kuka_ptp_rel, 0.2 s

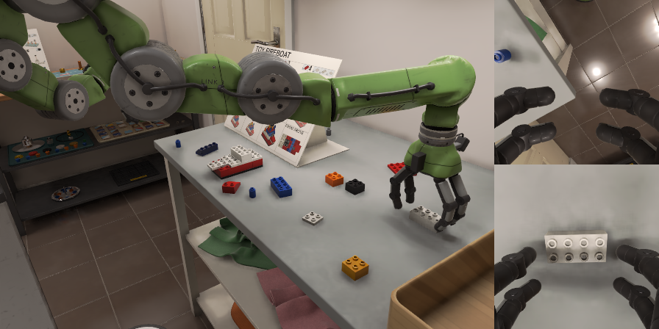R joints 29 31 37 24 144 112 -148, 572 -470 38, 0 1 -100, -14 -99 -1, 76, tips 18 -46 147, 18 46 147, -18 46 146, -18 -46 146. L joints 29 -31 69 76 117 151 48, 379 359 76, 0 0 -100, -76 65 0, 37, tips 18 26 130, 18 -26 131, -18 -26 130, -18 26 131. Torso joints 705. Base. Camera -69 -765 469, 54 72 -44, 78 -62 -7

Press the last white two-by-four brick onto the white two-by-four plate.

R: PTP_REL {A1 0.01, A2 0.61, A3 -1.84, A4 -0.03, A5 0.92, A6 -1.80, A7 0.90}
R: GRIP(75.9)
L: GRIP(36.4)
